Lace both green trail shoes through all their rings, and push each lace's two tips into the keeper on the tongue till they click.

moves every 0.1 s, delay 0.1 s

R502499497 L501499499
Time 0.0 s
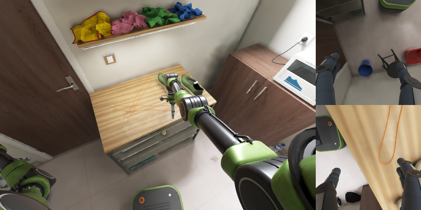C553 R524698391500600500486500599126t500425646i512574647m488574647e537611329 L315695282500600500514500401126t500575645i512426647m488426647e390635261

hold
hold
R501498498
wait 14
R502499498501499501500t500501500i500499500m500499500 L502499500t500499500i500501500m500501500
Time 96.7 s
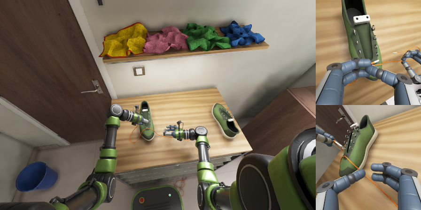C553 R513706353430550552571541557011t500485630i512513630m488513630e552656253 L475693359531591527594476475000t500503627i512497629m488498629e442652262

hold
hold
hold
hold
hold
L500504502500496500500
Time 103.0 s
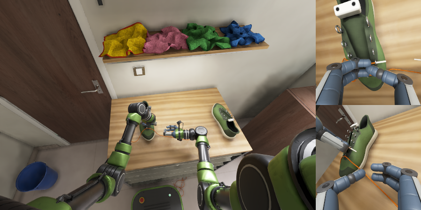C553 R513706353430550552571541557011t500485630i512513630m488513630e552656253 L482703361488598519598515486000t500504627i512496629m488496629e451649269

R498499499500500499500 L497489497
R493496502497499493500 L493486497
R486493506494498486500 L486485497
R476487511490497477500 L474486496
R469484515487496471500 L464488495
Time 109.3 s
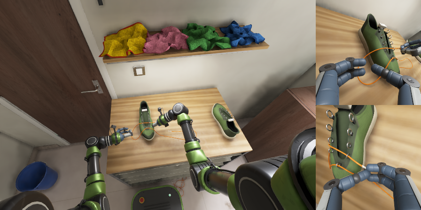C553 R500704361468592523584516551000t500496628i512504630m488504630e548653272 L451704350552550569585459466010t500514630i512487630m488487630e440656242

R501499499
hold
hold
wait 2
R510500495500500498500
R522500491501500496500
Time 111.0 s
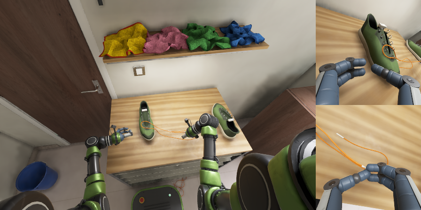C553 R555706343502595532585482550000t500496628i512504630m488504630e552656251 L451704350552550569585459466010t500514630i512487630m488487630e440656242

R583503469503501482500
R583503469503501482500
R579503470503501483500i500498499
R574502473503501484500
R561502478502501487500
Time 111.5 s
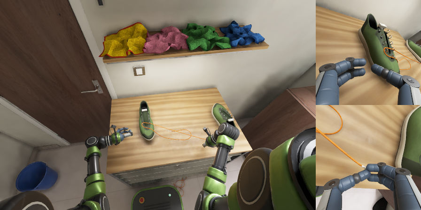C553 R588707331523590536579461547000t500496628i512504630m488504630e548656244 L451704350552550569585459466010t500514630i512487630m488487630e440656242

R545502484501500490500m500498499
R522502493498494492500
R501502504495487494500
R480503514492475493500
R467505522490466491500
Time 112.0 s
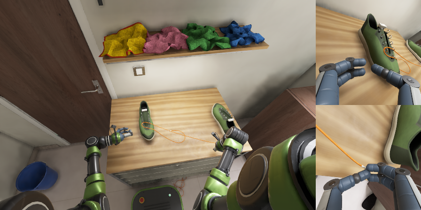C553 R600708328531587537569452554000t500496628i512504631m488503630e547656244 L451704350552550569585459466010t500514630i512487630m488487630e439656243

R457506528490457488500
R452507531490452486500
R449507532489449485500
R448507533488449485500
R448506534487449485500
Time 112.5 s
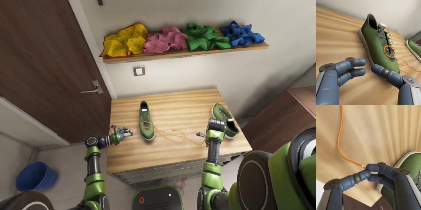C553 R583711340523588541515455588000t500496628i512504631m488503630e551656248 L451704350552550569585459466010t500514630i512487630m488487630e440656242

R448506534485448486500
R448506534483448487500
R449506534480449488500
R450506534477450489500
R451506533474450491500
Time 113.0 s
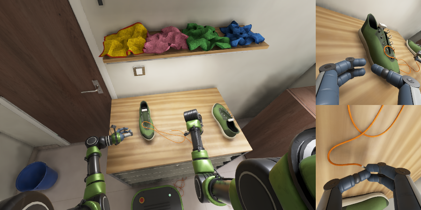C553 R562714354513594532444480580000t500496628i512504631m488503630e551655262 L451704350552550569585459466010t500514630i512487630m488487630e440656242

R451505532473450493500
R450505531475450496500
R447506528479449499500
R443507525484448502500
R438508520490448503500
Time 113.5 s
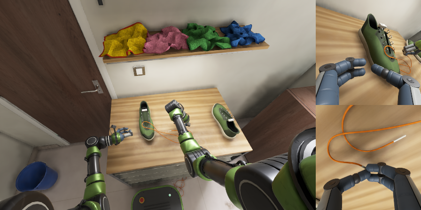C553 R541717366507600505403505525000t500496628i512504631m488503630e544649284 L451704350552550569585459466010t500514630i512487630m488487630e440656242

R435508515494450504500
R438509511498457504500
R446510508499465503500
R460512505500478502500
R473512504501488502500
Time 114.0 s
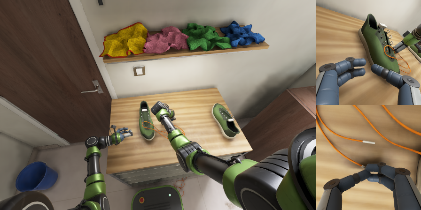C553 R517721373502600500407502464000t500496628i512504631m488503630e535646290 L451704350552550569585459466010t500514630i512487630m488487630e440656242

R486509502
hold
R498501499
hold
hold
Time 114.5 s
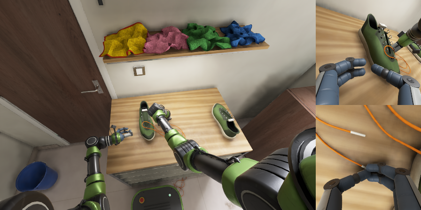C553 R511724374500600500409501458000t500496628i512504631m488503630e532644291 L451704350552550569585459466010t500514630i512487630m488487630e440656242

R501499499
hold
hold
hold
R502499499
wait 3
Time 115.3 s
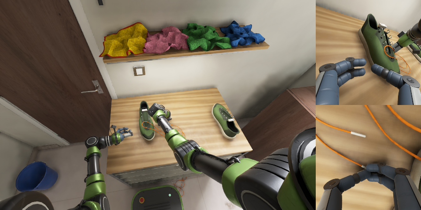C553 R512724374500600500409500458000t500496628i512504631m488503630e532645291 L451704350552550569585459466010t500514630i512487630m488487630e440656242

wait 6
Rt500498500i500501499m500502500
Rt500493501i500506500m500507500
Rt500489501i500510500m500510500
Rm500509501
Rt500495501
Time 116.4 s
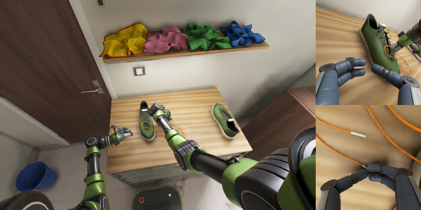C553 R512724374500600500409500458002t500489629i512509630m488509630e532645291 L451704350552550569585459466010t500514630i512487630m488487630e440656242

hold
hold
hold
hold
R500498499
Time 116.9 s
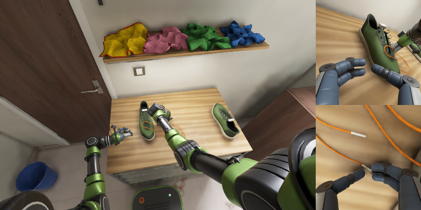C553 R512724374500600500409500458013t500485630i512514631m488514631e532645291 L451704350552550569585459466010t500514630i512487630m488487630e440656242

R500493499
R500487499500501500500
R502484495501508499500
R504483491502516499500
R507487485504529500500
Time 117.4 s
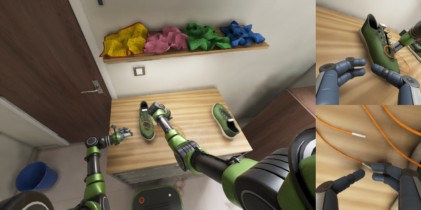C553 R512721373500600501408501460013t500485630i512514631m488514631e533645290 L451704350552550569585459466010t500514630i512487630m488487630e440656242

R509491480505539501500
R511495476507548503500
R512496474509553505500
R512496476512555510500
R513496478515554514500
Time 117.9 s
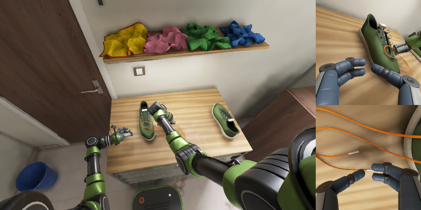C553 R515717366500600509401499512013t500485630i512514631m488514631e535647286 L451704350552550569585458466010t500514630i512487630m488487630e440656242

R513496482516554518500
R512496485515554521500
R511496488511554522500
R510495491506554523500
R510495495500555522500
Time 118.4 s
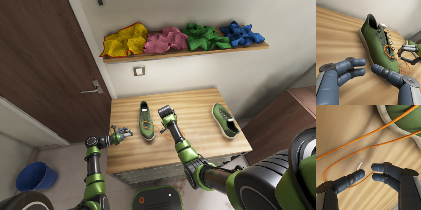C553 R519716360492594532440469574013t500485630i512514631m488514631e543653274 L451704350552550569585459466010t500514630i512487630m488487630e440656242

R509495498495555521500
R509495501490555519500
R508495503485555517500
R507495507480554514500
R507495511476553511500
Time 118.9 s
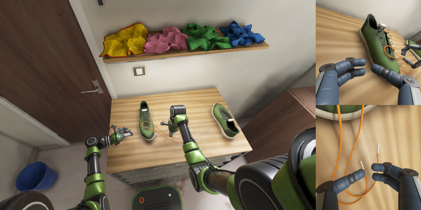C553 R522714359492594533518469593013t500485630i512514631m488514631e548653273 L451704350552550569585459466010t500514630i512487630m488487630e440656242

R506495515474553508500
R505495517475553504500
R504495517481551501500
R504495516487547499500
R503496512493539498500
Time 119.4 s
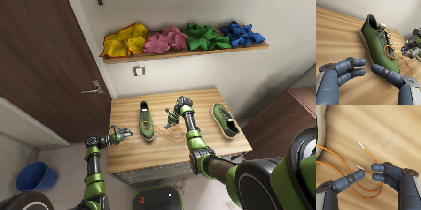C553 R525713365497600505580499560013t500485630i512514631m488514631e549649286 L451704350552550569585459466010t500514630i512487630m488487630e440656242

R502496509497529498500
R501498505500518498500
hold
hold
hold
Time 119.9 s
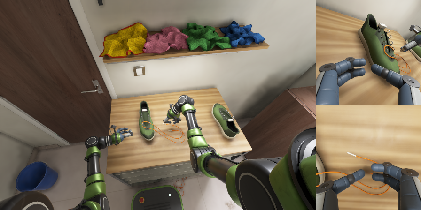C553 R526712369500600500597500524013t500485630i512514631m488514631e549649287 L451704350552550569585459466010t500514630i512487630m488487630e440656242

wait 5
R500500498
hold
hold
R500499499
hold
hold
R495507500500497500500t500501499i500499499m500499499
R490515501500494500500t500505497i500497498m500496498
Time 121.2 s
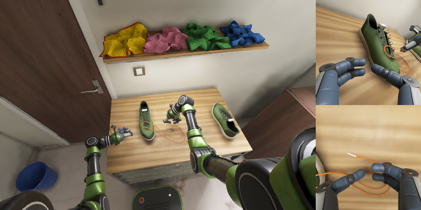C553 R526712369501600500597499524013t500485630i512514631m488514631e549649286 L451704350552550569585459466010t500514630i512487630m488487630e440656242

R486523502500492500500t500502499i500499499m500498499
R486525502500491500500t500504498i500497499m500497499
R489523501t500507496i500494498m500495498
R494518500500496500500t500499501i500500501m500500501
R498515499t500501500i500499500m500498500
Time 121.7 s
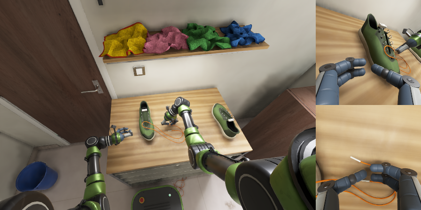C553 R521720370501600500594499533003t500490626i512511629m488510629e547647291 L451704350552550569585459466010t500514630i512487630m488487630e440656242

R500512499t500496504i500503502m500503502
Rm500502501
R500503499
hold
Rt500498501
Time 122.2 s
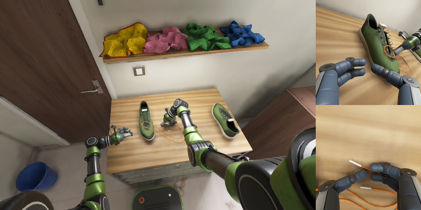C553 R520725370501600500594499534006t500488629i512512630m488512630e547646293 L451704350552550569585459466010t500514630i512487630m488487630e440656242

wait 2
Rt500504501i500495500m500495500
hold
Rt500504501i500495500m500495500
Rt500504500i500495500m500495500
Rt500501499i500499499m500499499
Rt500505497i500496498m500496498
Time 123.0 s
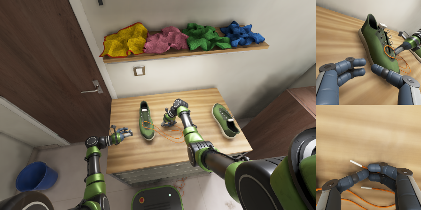C553 R520725370501600500594499534000t500493629i512507630m488506630e547646293 L451704350552550569585459466010t500514630i512487630m488487630e440656242

Rt500510494i500493496m500493496
Rt500512492i500491495m500491495
hold
Rt500509494i500492496m500492496
hold
